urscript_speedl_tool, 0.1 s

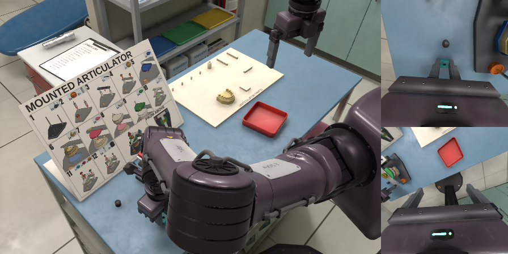R 261 466 707, 0 100 0, 90 0 44, 110. L -61 767 422, 0 100 0, 62 0 79, 21. Base. Camera 791, 1 72 70, 100 -1 0

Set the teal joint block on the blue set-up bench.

speedl(in_tool([0.000, 0.000, 0.000, 0.00, 0.00, 0.00]), a=5) # right
rq_move(0) # right
speedl(in_tool([0.005, -0.006, 0.031, 0.00, 0.00, 0.00]), a=5) # left
rq_move(255) # left
set_base([0.000, 0.000, 0.00])
